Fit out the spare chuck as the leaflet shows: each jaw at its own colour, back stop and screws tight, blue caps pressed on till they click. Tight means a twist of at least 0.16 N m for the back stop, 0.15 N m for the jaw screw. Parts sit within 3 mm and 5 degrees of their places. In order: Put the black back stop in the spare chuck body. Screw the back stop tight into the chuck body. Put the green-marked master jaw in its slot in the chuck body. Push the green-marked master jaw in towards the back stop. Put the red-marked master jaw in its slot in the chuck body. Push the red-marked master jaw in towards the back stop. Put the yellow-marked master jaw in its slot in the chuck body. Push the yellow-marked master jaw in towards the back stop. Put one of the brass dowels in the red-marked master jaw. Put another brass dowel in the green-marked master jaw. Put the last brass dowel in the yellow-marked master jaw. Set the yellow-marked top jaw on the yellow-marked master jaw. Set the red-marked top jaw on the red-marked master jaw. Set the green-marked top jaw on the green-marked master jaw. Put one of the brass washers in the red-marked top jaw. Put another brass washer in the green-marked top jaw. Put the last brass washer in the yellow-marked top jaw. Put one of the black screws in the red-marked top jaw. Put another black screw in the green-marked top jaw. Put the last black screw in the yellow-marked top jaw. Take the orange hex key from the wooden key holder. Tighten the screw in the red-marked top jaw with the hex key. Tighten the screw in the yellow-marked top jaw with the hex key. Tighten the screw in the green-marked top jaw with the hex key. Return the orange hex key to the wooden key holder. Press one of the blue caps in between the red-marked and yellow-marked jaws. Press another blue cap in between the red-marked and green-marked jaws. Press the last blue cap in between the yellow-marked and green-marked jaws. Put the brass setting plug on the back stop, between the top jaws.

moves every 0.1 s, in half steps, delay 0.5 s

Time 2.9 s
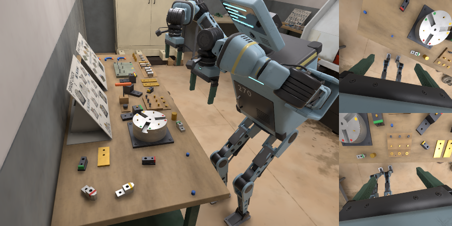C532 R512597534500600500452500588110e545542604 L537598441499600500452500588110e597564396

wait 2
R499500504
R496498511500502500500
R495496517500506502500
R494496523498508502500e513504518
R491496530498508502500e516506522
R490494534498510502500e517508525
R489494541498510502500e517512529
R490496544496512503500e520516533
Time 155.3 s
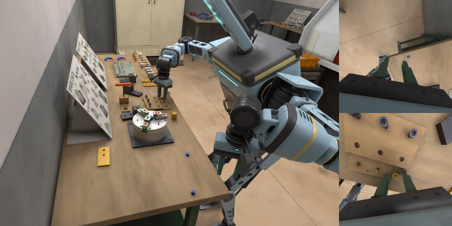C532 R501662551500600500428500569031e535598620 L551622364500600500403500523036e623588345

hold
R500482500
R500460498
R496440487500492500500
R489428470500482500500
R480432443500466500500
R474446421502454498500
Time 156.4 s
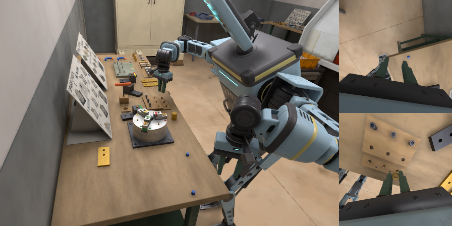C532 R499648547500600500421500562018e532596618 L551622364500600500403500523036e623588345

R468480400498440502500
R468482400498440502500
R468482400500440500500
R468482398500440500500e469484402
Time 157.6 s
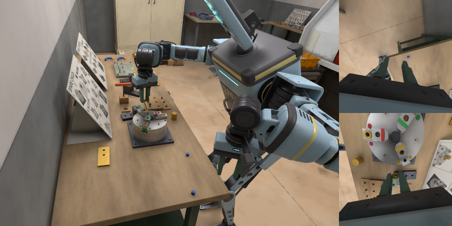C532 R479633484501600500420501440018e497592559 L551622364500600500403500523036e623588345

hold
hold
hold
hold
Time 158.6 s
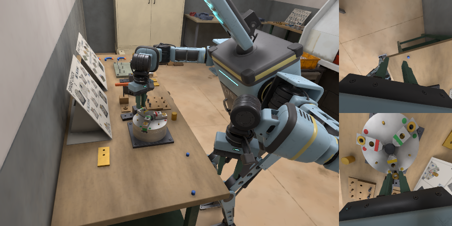C532 R476636476500600500431500428018e496593549 L551622364500600500403500523036e623588345

hold
hold
R500500498500500500510
R500500498500500500509
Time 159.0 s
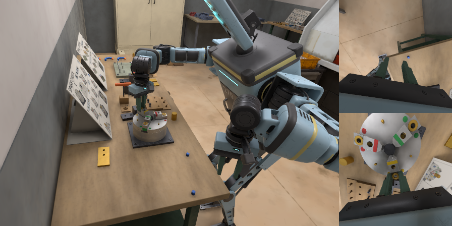C532 R476639476500600500431500428018e496595550 L551622364500600500403500523036e623588345

R500500500
hold
hold
hold
hold
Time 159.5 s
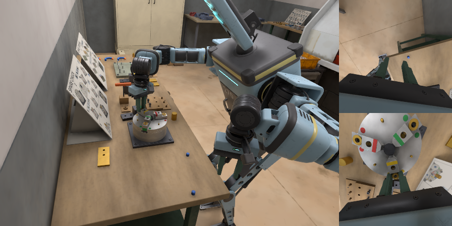C532 R476640476500600500431500428018e496595550 L551622364500600500403500523036e623588345

hold
hold
hold
R500478502500502500500
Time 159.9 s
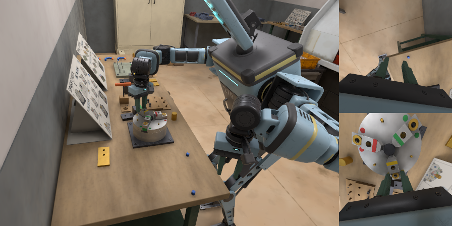C532 R476640476500600500431500428027e496595550 L551622364500600500403500523036e623588345

R502460510500510500500
R507462541500536500500e499476541
R516480576500564500504
R517504598500584498500
R518524604500590498500
R521540606500590498500
R520544604500590500500e534518602
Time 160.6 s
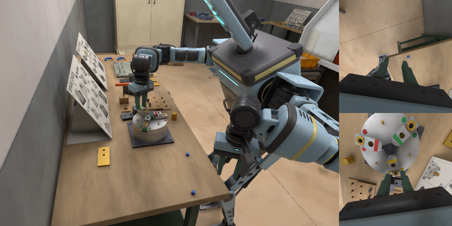C532 R476635477500600500429500430027e496593550 L551622364500600500403500523036e623588345

R519548598500586500500e539514593
R517552586500576498500
R513552561500552498500
R506544532500528500500
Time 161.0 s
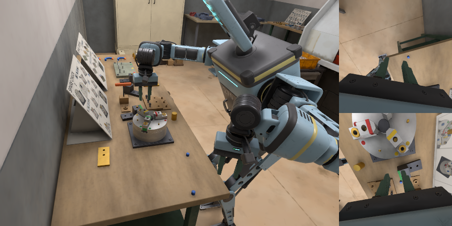C532 R480635496500600500402500479031e498594569 L551622364500600500403500523036e623589345

R504526511502512500500
hold
hold
hold
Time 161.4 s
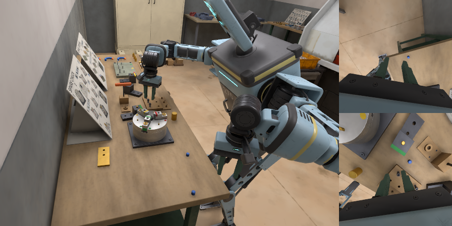C532 R484646516500600500408500540031e507598590 L551622364500600500403500523036e623589345

hold
hold
hold
R496514501
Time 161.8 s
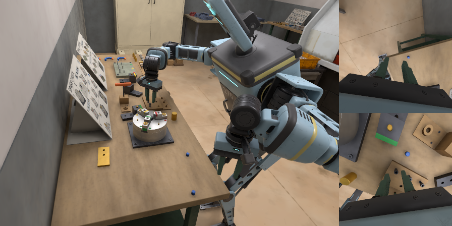C532 R485652521500600500415500552031e509601593 L551622364500600500403500523036e623589345

R496528503
R498530502
R498522500
R500512500
R500504500
hold
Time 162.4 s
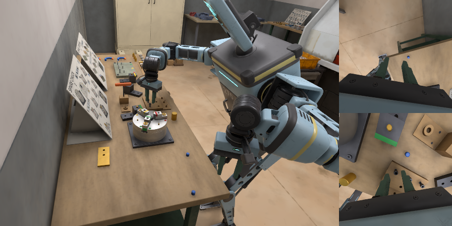C532 R485654521500600500415500552031e509601593 L551622364500600500403500523036e623589345

R500500500498500500478
hold
R500500500500500500500
hold
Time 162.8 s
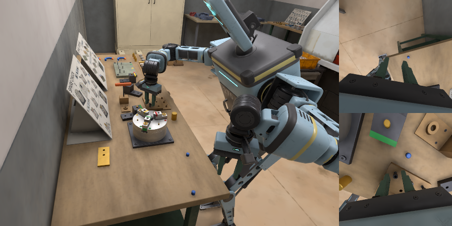C532 R484658521500600500415500552031e509603593 L551622364500600500403500523036e623589345

hold
R500500500500500500497
R500500500500500500497
R500500500500500500497
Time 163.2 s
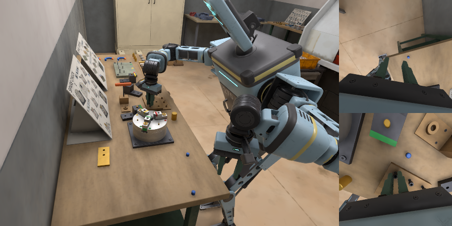C532 R484658521500600500415500552012e510604594 L551622364500600500403500523036e623589345

R500500500500500500506
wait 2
R500478500
R500456498
R503432491500504500500
R508420478500510500500e487464482
R516416454500518500500e474460458
R522424431500528500500e467464439
R529442412500536498500e463474419
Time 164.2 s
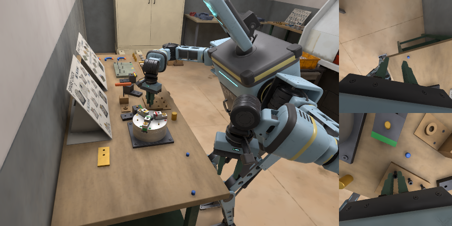C532 R484654521500600500415500552012e509603594 L551622364500600500403500523036e623589345

R533456401500540498500e463478407
R537468396500540500500e469480402
R537470396500542500500e476478397
R534468394498542500500e485462403
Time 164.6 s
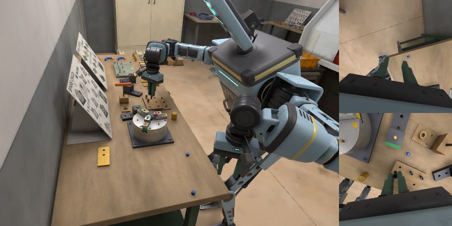C532 R487638514500600500420500560012e506596589 L551622364500600500403500523036e623588345

R535480398498542500500e493454404
R531490409498538500500e499466413
R526508426498530500500e502488429
R515522459498518500500
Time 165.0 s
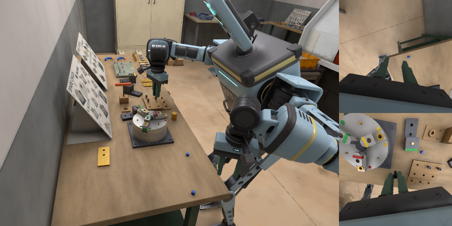C532 R493630496500600501438500579012e499591570 L551623364500600500403500523036e623589345

R504524487
R500518500
hold
hold
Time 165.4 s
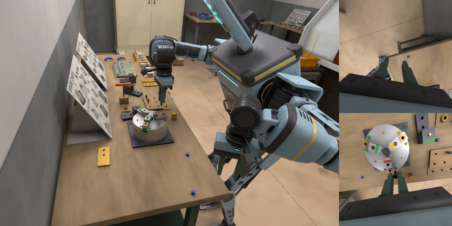C532 R501625472500600501467500595012e497583549 L551622364500600500403500523036e623588345

R500500500
hold
hold
hold
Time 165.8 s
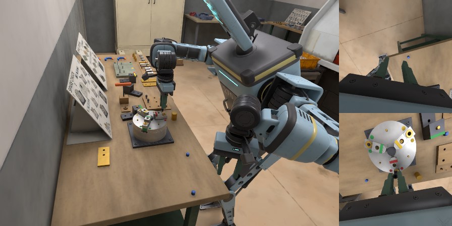C532 R502629469500600500472500596012e497584544 L551622364500600500403500523036e623588345

R509510505
R514522508
R511524506
R504520501
R500520500
R500520500
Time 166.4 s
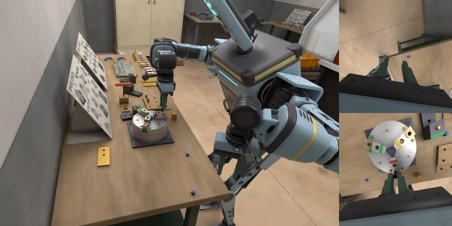C532 R502629469500600500472500596012e497584545 L551622364500600500403500523036e623588345

R500518500
R500516500
R500510500
hold
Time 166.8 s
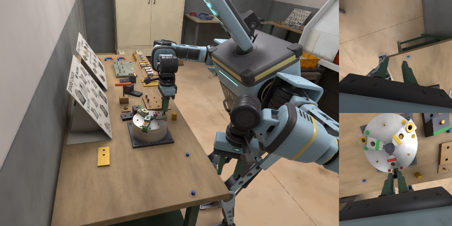C532 R504634470500600500472500596012e496587546 L551622364500600500403500523036e623588345

hold
R500502500500500498510
hold
R500502500500500500500
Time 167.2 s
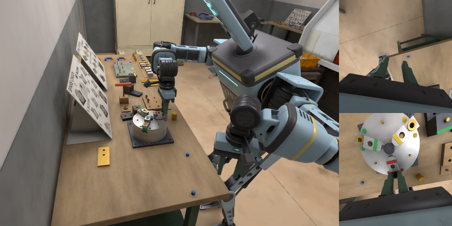C532 R504638470500600500472500596012e496589546 L551622364500600500403500523036e623588345

hold
R500498500
hold
hold
hold
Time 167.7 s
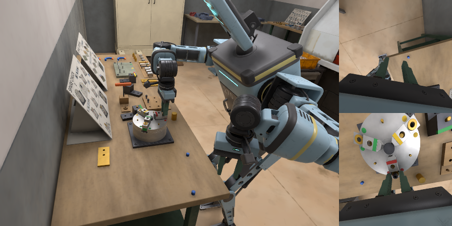C532 R504638470501600500472500596022e496590546 L551622364500600500403500523036e623588345

R500480500
R497460507500496500500
R487454531500486500500
R478464561500474500500
R468486585500462500500
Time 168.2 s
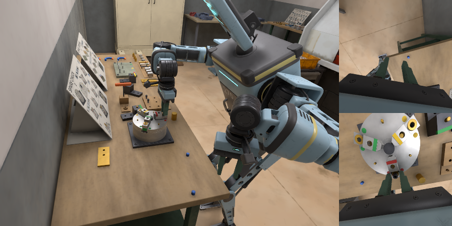C532 R504638470500600500472500596022e496590546 L551622364500600500403500523036e623588345

R464512598502456500509e509510598
R463528602502454500500e516516601
R463532602502454500500e522522604
R463534602502452500500e529520596
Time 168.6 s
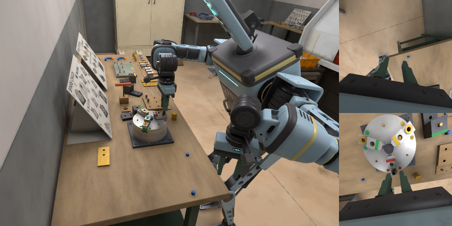C532 R503631472500600500468500595022e496587548 L551622364500600500403500523036e623588345

R463532602500452500500
R463532602500454500500
R463536602502454500500
R466540593502456502500
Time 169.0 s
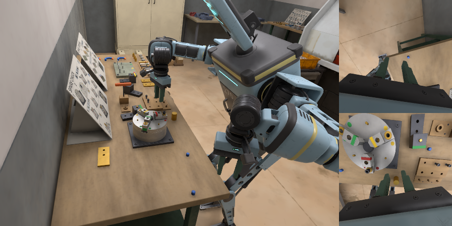C532 R496632492500600500441500580031e498588568 L551622364500600500403500523036e623588345

R470546584502462502500
R480546558500474500500
R489542530500486500500
R496526511
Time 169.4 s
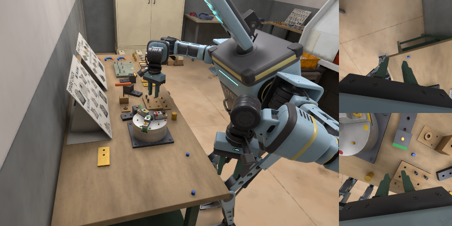C532 R488639514501600499417501555031e506593589 L551622364500600500403500523036e623588345

hold
R500500500
hold
hold
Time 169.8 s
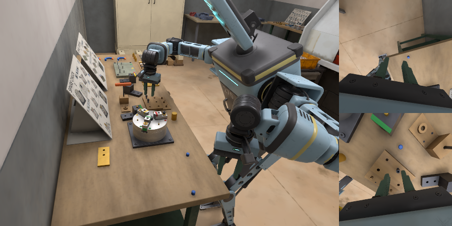C532 R482649532500600500405501531031e514597601 L551622364500600500403500523036e623588345

hold
R500500500500498500500
hold
R500500500500500500500
hold
R500502500
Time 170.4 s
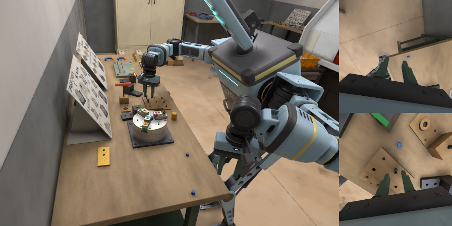C532 R481652533500600500404500529031e515598602 L551622364500600500403500523036e623588345

R498514498
R495526497
R498526498
R500520500
hold
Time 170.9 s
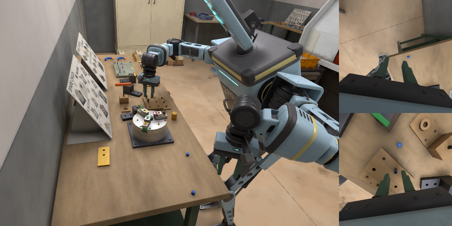C532 R481652533500600500404500528031e515598602 L551622364500600500403500523036e623588345

R500504500
hold
R500500500500500500478
hold
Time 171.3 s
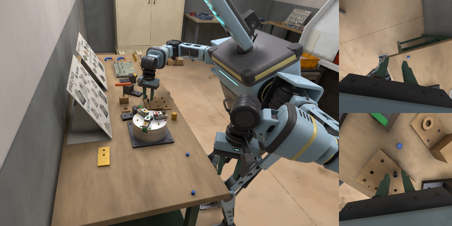C532 R481657533500600500404500528031e515599602 L551622364500600500403500523036e623588345

hold
hold
hold
hold
R500500500500500500497
